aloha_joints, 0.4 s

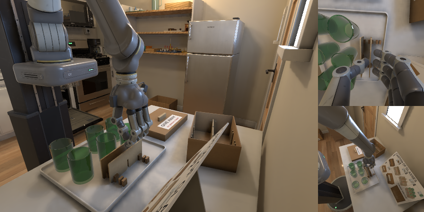R joints 35 33 19 122 -30 33 4, 486 -139 128, 0 0 -100, 98 -21 0, 9, tips 0 -17 176, 30 15 178, 0 15 178, -30 15 178. Torso joints 863. Base. Camera 729 -565 421, -30 88 -36, 94 33 1
[0.607, 0.571, 0.329, 2.129, -0.516, 0.571, 0.069, 0.06, 0.000, -0.017, 0.176, 0.030, 0.015, 0.178, 0.000, 0.015, 0.178, -0.030, 0.015, 0.178, 0.863, 0.000, 0.000, 0.000]

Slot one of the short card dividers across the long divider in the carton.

[0.589, 0.601, 0.309, 2.123, -0.525, 0.543, 0.089, 0.06, 0.000, -0.017, 0.176, 0.030, 0.015, 0.178, 0.000, 0.015, 0.178, -0.030, 0.015, 0.178, 0.863, 0.000, 0.000, 0.000]
